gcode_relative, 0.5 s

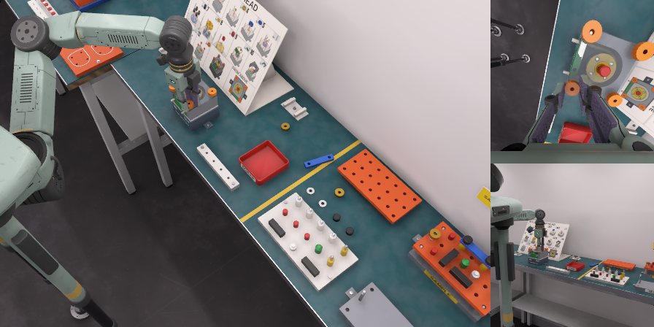R 668 -104 118, 0 0 -100, 100 -2 0, 23. Base. Camera 44 -779 1144, 44 34 -83, 58 -81 -3

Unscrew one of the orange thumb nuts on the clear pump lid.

G91 G1 X0.0 Y0.0 Z0.0 A-0.1 B0.0 C-6.2 S38.5
